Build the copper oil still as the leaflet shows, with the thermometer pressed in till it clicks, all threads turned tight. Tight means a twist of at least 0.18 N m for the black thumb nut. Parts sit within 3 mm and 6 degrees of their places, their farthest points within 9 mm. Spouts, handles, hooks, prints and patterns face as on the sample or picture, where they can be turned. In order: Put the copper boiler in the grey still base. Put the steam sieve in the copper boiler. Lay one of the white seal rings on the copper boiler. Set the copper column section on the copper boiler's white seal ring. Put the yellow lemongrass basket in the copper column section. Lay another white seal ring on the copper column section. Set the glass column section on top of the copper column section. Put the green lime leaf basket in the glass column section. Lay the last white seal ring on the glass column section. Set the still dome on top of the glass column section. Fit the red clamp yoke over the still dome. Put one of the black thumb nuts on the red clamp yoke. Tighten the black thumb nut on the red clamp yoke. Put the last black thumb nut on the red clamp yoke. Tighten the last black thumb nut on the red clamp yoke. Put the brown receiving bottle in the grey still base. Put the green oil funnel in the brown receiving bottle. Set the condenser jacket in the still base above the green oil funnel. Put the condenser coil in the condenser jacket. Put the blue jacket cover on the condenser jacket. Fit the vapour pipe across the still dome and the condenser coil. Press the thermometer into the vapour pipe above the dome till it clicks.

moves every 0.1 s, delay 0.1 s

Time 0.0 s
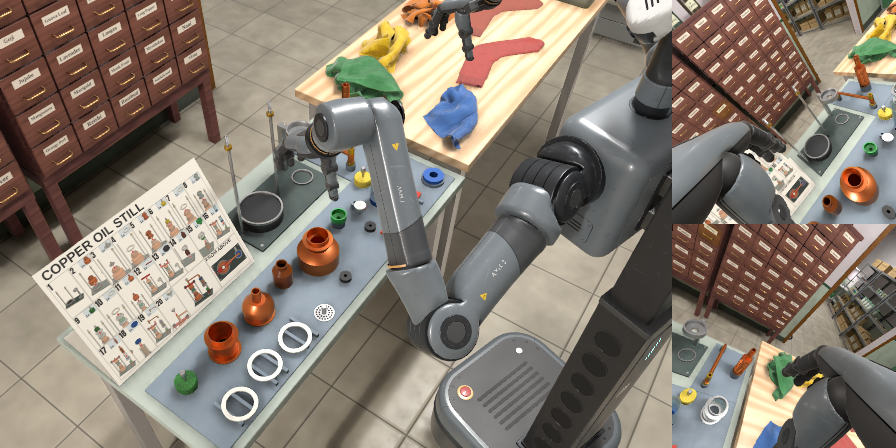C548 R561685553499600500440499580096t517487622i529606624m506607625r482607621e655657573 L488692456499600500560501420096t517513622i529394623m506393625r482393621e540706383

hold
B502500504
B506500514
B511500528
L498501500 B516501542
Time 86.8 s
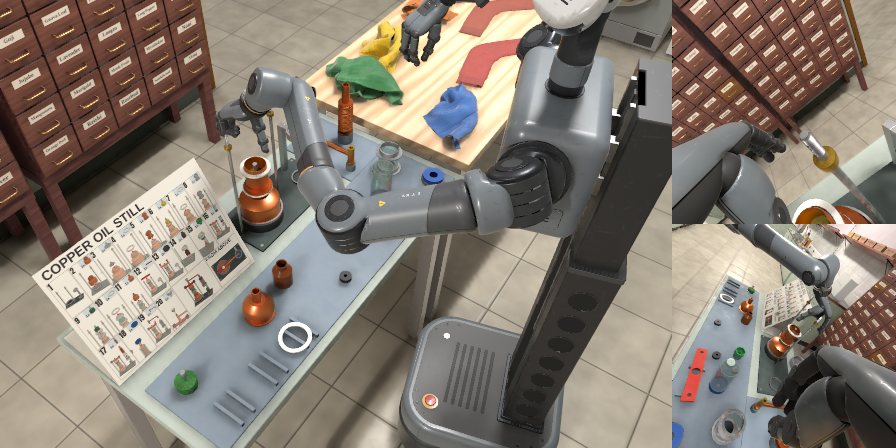C548 R549708574500600500413500452009t517534623i525560624m506559625r487540567e651634571 L445730527499600500581501442096t517512622i529394623m506393625r487460566e503698431

L534503478500501500500
L541503475500503500500
L546505478500504499500
L548507484500505499500e508506474
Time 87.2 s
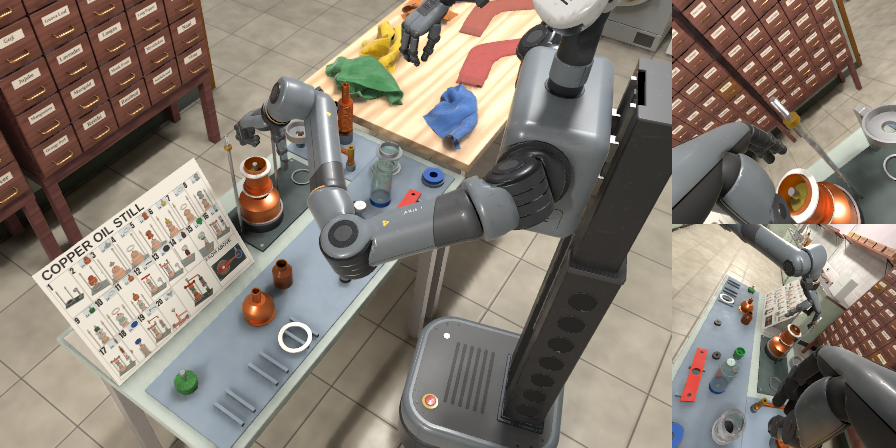C548 R549708574500600500413500452009t517534623i525560624m506559625r487540567e651634571 L459732519498600500580502440096t517510623i529397624m506396625r487460566e505702418

L549509494499505500500
L548510505499504499500
L547512515499504499500
L545513523500505499500
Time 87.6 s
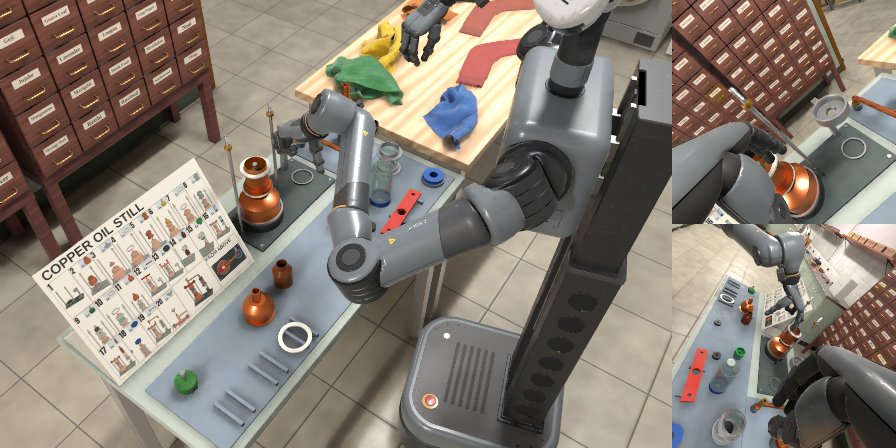C548 R549708574500600500413500451009t517534623i525560624m506559625r487540567e651633571 L483736517499600500576501435096t517510623i529397624m506396625r487460566e508708413

L541513528500505499500
L539513531500505500500
L537513533500505500500
L536513534500505500500e502506534
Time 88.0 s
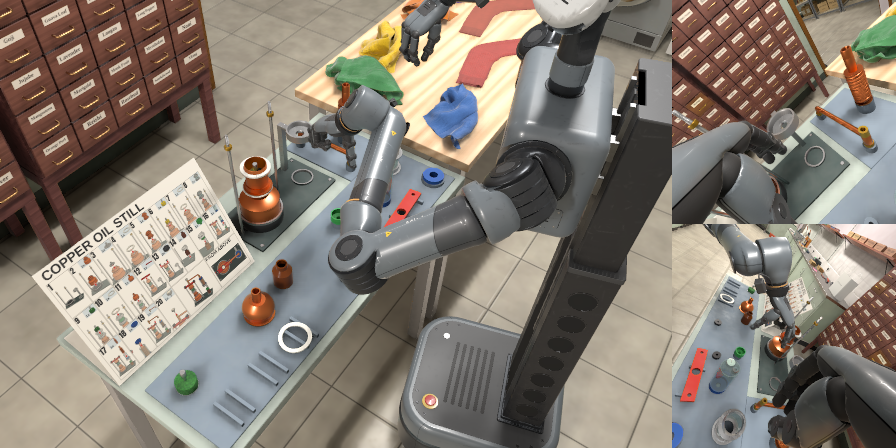C548 R549708574500600500413500452009t517534623i525560624m506559625r487540567e651633571 L501742530499600500570501429096t517510623i529397624m506396625r487460566e509713425

L536512535500505500500e503505535
L536512535500505500500e506506537
L534511536501504500500e508505537
L533510537501504500500
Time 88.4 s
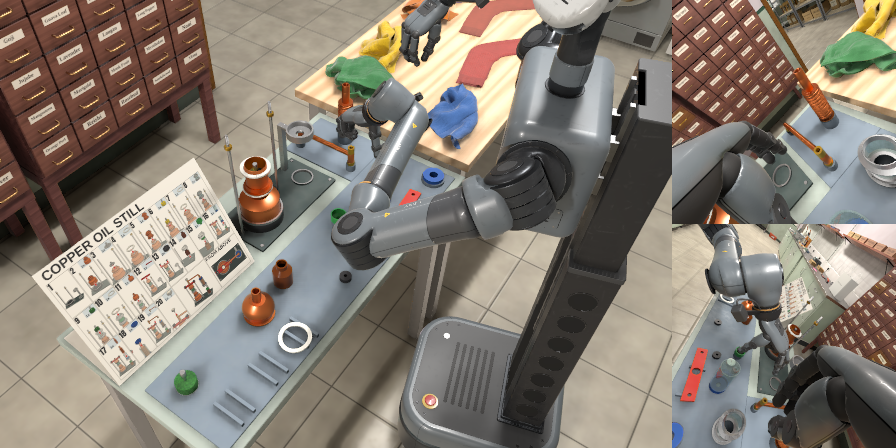C548 R549708574500600500413500452009t517534623i525560624m506559625r487540567e651633571 L515747544499600499566500424096t517510623i529397624m506396625r487460566e510715438

L531510538500505500500
L529513538500505499500
L523523531501504500500
L516532522501504500500
